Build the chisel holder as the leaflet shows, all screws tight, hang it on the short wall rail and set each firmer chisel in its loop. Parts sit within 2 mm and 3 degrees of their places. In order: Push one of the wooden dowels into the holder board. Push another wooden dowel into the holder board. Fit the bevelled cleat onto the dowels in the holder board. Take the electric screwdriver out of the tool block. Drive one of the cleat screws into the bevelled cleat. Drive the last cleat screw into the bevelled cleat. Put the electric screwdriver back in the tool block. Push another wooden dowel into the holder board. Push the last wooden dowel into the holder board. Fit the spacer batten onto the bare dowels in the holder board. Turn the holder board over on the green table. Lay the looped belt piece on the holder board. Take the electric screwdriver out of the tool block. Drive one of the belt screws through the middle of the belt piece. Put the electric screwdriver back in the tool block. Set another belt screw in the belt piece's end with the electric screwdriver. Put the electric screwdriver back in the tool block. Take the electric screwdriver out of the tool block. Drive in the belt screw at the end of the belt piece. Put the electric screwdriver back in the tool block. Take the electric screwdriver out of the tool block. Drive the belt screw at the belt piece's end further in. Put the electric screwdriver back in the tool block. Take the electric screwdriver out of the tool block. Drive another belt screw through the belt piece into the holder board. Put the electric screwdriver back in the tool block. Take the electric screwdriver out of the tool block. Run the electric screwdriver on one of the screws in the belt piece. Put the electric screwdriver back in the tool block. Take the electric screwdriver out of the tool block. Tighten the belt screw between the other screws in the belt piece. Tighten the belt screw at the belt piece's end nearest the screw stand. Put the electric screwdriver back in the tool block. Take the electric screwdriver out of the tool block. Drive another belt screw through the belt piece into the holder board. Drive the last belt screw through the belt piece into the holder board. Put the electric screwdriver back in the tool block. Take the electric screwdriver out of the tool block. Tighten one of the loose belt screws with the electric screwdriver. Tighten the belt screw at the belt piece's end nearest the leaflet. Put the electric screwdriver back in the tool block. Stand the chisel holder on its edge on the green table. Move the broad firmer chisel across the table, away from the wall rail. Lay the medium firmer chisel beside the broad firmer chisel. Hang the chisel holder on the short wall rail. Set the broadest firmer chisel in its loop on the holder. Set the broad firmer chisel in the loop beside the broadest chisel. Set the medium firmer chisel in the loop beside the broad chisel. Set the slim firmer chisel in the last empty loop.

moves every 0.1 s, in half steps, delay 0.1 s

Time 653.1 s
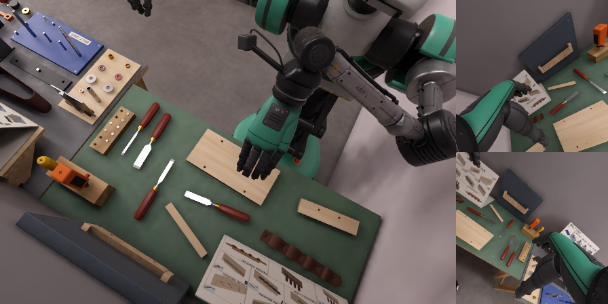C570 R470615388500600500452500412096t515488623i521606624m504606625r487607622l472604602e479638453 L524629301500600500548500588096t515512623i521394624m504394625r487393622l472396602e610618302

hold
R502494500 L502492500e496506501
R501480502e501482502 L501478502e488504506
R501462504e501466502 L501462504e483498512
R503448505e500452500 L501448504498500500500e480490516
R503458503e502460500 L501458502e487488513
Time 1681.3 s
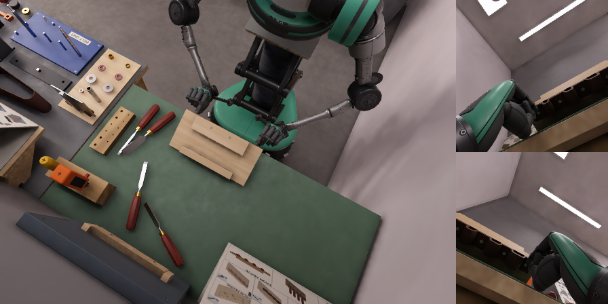C570 R484714363468481407509402517000t521544580i517547624m506543575r490540566l478539560e468706471 L538714333438480424490598483000t521456580i518454624m506456574r490460566l478461560e637709383

hold
hold
hold
hold
hold
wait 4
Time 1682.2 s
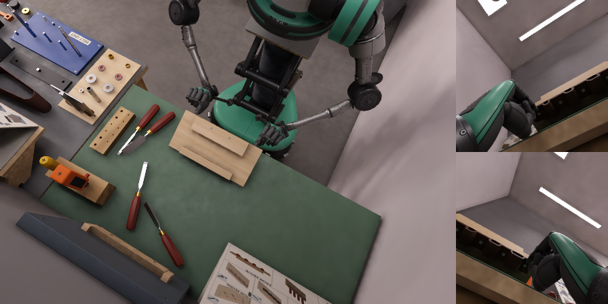C570 R484714363468481407509402517000t521544580i517547624m506543575r490540566l478539560e468706471 L538714333438480424490598483000t521456580i518454624m506456574r490460566l478461560e637709383

hold
hold
hold
hold
hold
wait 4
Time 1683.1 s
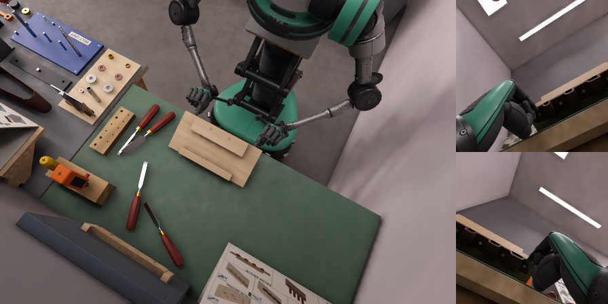C570 R484714363468481407509402517000t521544580i517547624m506543575r490540566l478539560e468706471 L538714333438480424490598483000t521456580i518454624m506456574r490460566l478461560e637709383

hold
hold
hold
hold
hold
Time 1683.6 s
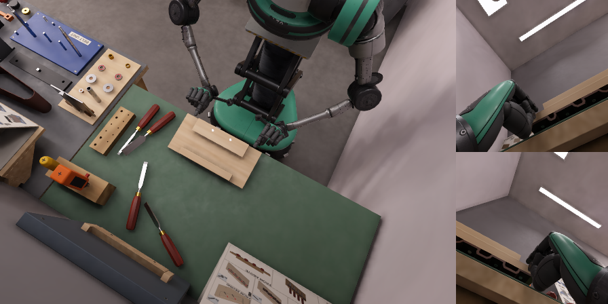C570 R484714363468481407509402517000t521544580i517547624m506543575r490540566l478539560e468706471 L538714333438480424490598483000t521456580i518454624m506456574r490460566l478461560e637709383

hold
R503474505512500493500 L505474505512500493500e533488508
R506446510524500487500 L508446510524500487500e563472511
R509432516528500484500 L511432515528502484500e570462510
R507438514528500484500 L507436514528502484500e558462505
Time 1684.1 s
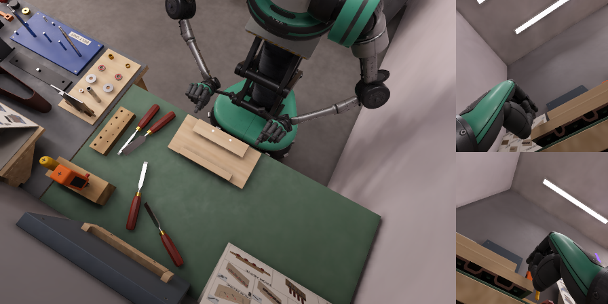C570 R485707364467493406503400506000t521544580i517547624m506543575r490540566l478539560e465704476 L539707334437493422496600494000t521456580i518454624m506456574r490460566l478461560e643706384

R504454501528500484500 L497452503528500484500
R501470486529500482500 L490470491530500484500
R499480479529500482500 L485480486530500484500
R497480477531500482500 L485482486531502482500
R497480479531500482500 L483480486531502482500
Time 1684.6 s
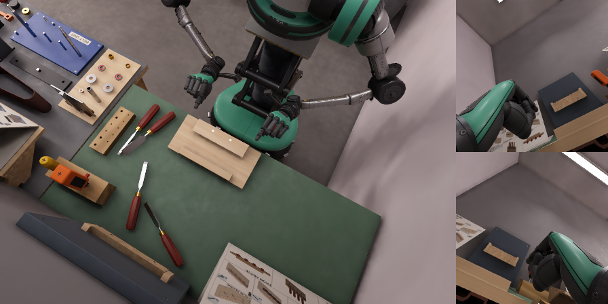C570 R485699362468523408487403480000t521544580i517547624m506543575r490540566l478539560e460697483 L537699333438523425511597521000t521456580i518454624m506456574r490460566l478461560e653700385

R499478479531500482500 L483478486530500484500
R497480479531500482500 L483478486530500484500
R497480477529500482500 L483480484531500482500
R498480475529500482500 L483482484531500482500
R500482475531500482500 L483484486531500482500
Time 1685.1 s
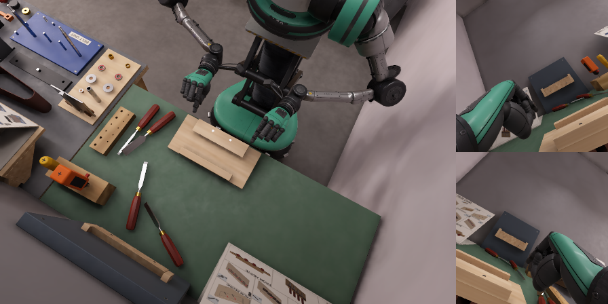C570 R485695357474552418472415455000t521544580i517547624m506543575r490540566l478539560e458696480 L532695330443551436525585546000t521456580i518454624m506456574r490460566l478461560e651699382

R497494479530498484500 L485496486531502482500
R496506481530498484500 L485508486530502484500
R496512481529500482500e489488460 L487514485530500484500e476484460
R497514479529500482500 L485512484530500484500
R497514479528500484500 L485512484528502484500
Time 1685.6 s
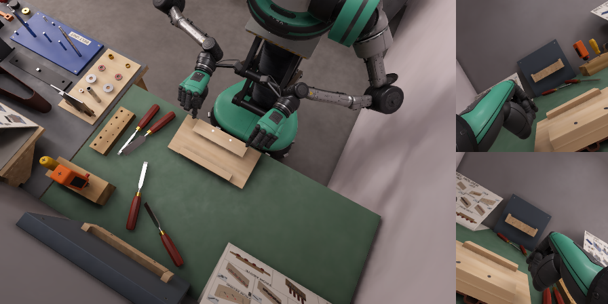C570 R484696351485574435461435435000t521544580i517547624m506543575r490540566l478539560e455694471 L529696326452574453537565566000t521456580i518454624m506456574r490460566l478461560e645696372

R494514480528500484500 L485514484528502484500
R496514481528500484500 L485514484530500484500
R497514479530500484500 L486514482530500484500
R495514478530500484500 L486514482528500484500
R495512478529500482500 L486512482528502484500
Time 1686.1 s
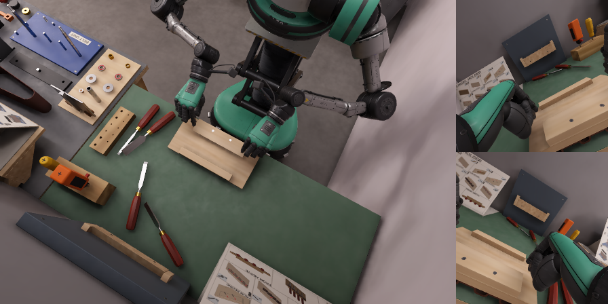C570 R484701347496590457454460421000t521544580i517547624m506543575r490540566l478539560e455692460 L525701323464590475545540580000t521456580i518454624m506456574r490460566l478461560e636694363

R494512480529500482500 L485514484528502484500
R496512481526500485500 L485512484528500486500
R497508487516500491500 L492508492519500490500
L497502497
hold
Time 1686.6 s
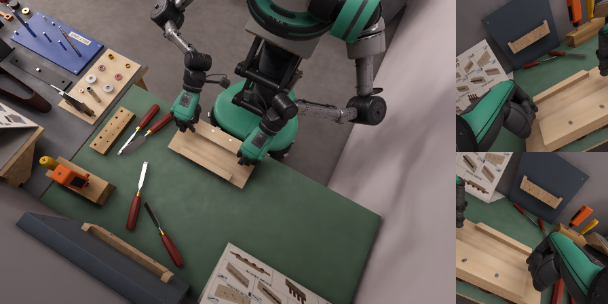C570 R483704343508597476450483415000t521544580i517547624m506543575r490540566l478539560e456691449 L522704320475597495549517585000t521456580i518454624m506456574r490460566l478461560e626692358

L502498500
hold
hold
hold
R500512500500498500500 L500512502
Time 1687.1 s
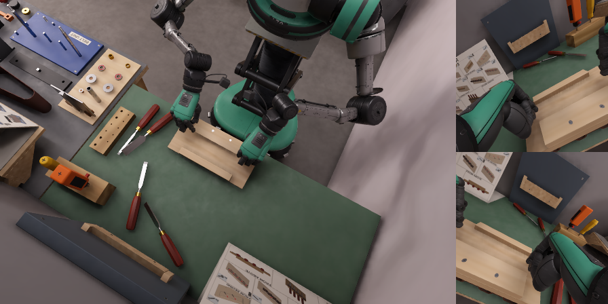C570 R483704343508597476450483415000t521544580i517547624m506543575r490540566l478539560e456691449 L522704320475597495549517585000t521456580i518454624m506456574r490460566l478461560e626692358

R498526501e497500512 L498526501500498500500
R496532501 L498534501
R496530499500498500500 L498532501
R498526500 L498528501
R500522500 L498522501
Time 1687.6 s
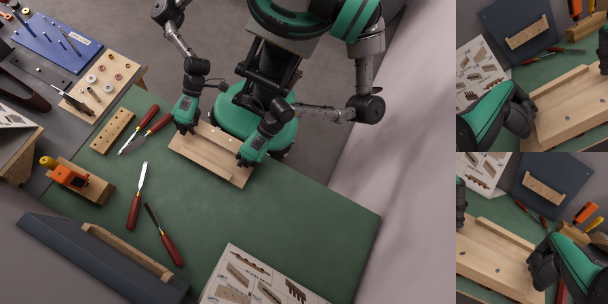C570 R482711343508597476451483414000t521544580i517547624m506543575r490540566l478539560e456691451 L522711320475597495549517586000t521456580i518454624m506456574r490460566l478461560e626694359

R500522500 L500520502
R501520502 L501520502
R503512505 L505512505
R506502512 L508502510
R512498519 L512496519e514496501
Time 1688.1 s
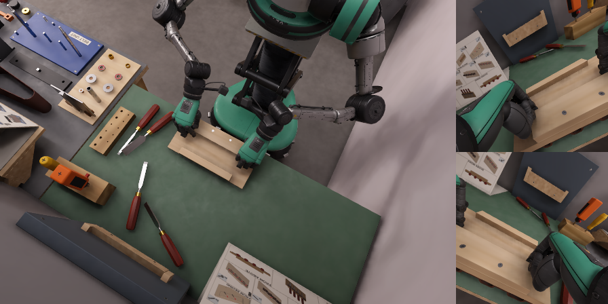C570 R483715343508597476452483414000t521544580i517547624m506543575r490540566l478539560e457693453 L522715321475597495549517586000t521456580i518454624m506456574r490460566l478461560e627696361

R515498526 L515498526500498500500e518496502
R516498528 L516498530
R516498530 L516498530
R516498530 L516498528
R516498528 L514500528
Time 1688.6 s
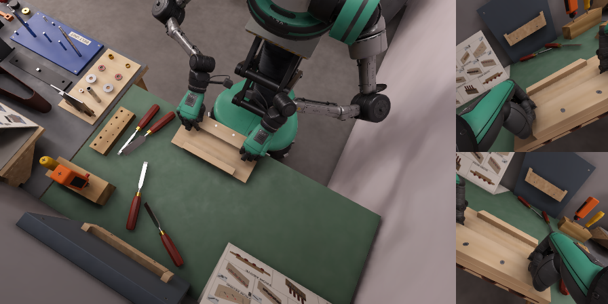C570 R486715350508597476452483414000t521544580i517548625m506544575r490540566l478539560e456693457 L526715328475597495548517586000t521456580i518453624m506456574r490460566l478461560e632695362

R512500521 L512500521
R507500514 L507500512
R504498509 L504500507
R503498507 L504500507
hold
